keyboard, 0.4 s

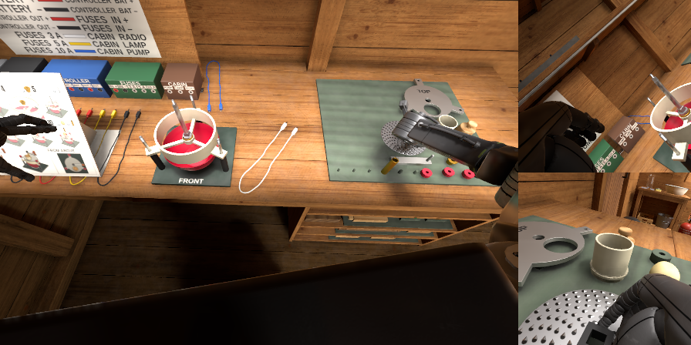R 501 602 494, 2 87 50, 100 0 -3, 14, tips 14 21 104, 13 58 106, 6 37 62, -8 33 55, -18 33 50. L -411 345 243, 16 91 39, -33 42 -84, 81, tips 13 10 103, 18 -89 104, 3 -90 105, -11 -90 102, -24 -88 86. Base. Camera 1446, 0 87 50, 100 0 0

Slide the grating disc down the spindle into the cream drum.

R> d1 r21 x14 thumb 0 6 -2 index 1 -5 -2 middle 0 0 -3 ring 0 0 -2 little 1 0 -1 L> d1
